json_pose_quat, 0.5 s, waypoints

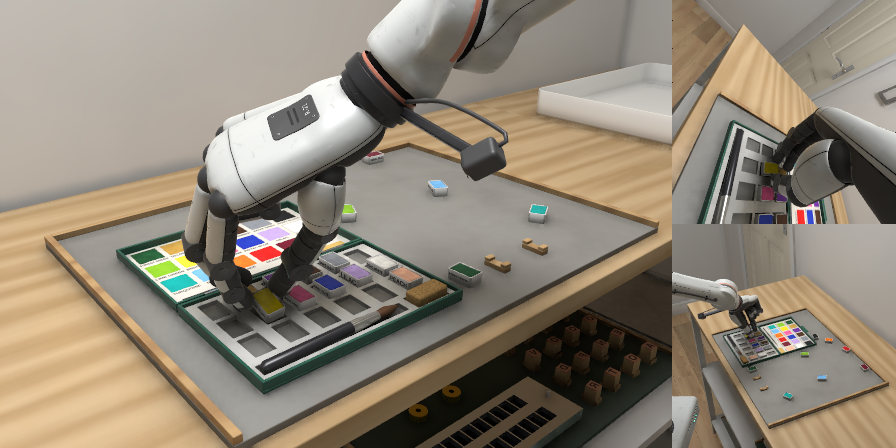R 359 428 46, 32 10 -94, -9 99 7, 13, tips 21 49 176, 34 85 178, 9 83 177, -14 59 84, -30 58 77. Base. Camera -175 458 339, 90 -17 -41, -19 -98 -1
{"arm": {"position": [0.359, 0.428, 0.046], "rotation": [0.165, -0.041, 0.984, 0.045], "gripper": 0.013, "thumb": [0.021, 0.049, 0.176], "index": [0.034, 0.085, 0.178], "middle": [0.009, 0.083, 0.177], "ring": [-0.014, 0.059, 0.084], "little": [-0.030, 0.058, 0.077]}, "base": [0.000, 0.000, 0.000]}

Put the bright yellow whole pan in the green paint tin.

{"arm": {"position": [0.355, 0.428, 0.043], "gripper": 0.014, "thumb": [0.021, 0.048, 0.176], "index": [0.034, 0.086, 0.178], "middle": [0.009, 0.084, 0.177], "ring": [-0.015, 0.059, 0.084], "little": [-0.030, 0.058, 0.076]}}
